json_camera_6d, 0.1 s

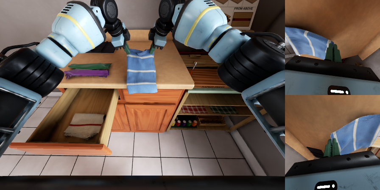R 50 -247 532, -27 29 92, 2 95 -30, 2. L -80 -245 532, 27 30 92, 4 -95 30, 2. Base. Head 0 49. Camera 1259, 0 -66 -75
{"right": {"position": [0.050, -0.247, 0.532], "rotation": [0.964, 0.063, 0.258, 0.018, 0.953, -0.301], "gripper": 0.002}, "left": {"position": [-0.080, -0.245, 0.532], "rotation": [-0.962, 0.042, 0.268, 0.041, -0.954, 0.296], "gripper": 0.002}, "base": [0.000, 0.000, 0.000], "head": [0.001, 0.848]}

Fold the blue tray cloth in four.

{"right": {"position": [0.050, -0.247, 0.531], "rotation": [0.964, 0.063, 0.258, 0.018, 0.954, -0.301], "gripper": 0.000}, "left": {"position": [-0.080, -0.244, 0.532], "rotation": [-0.963, 0.042, 0.268, 0.041, -0.954, 0.297], "gripper": 0.000}, "base": [0.000, 0.000, 0.000], "head": [0.003, 0.848]}
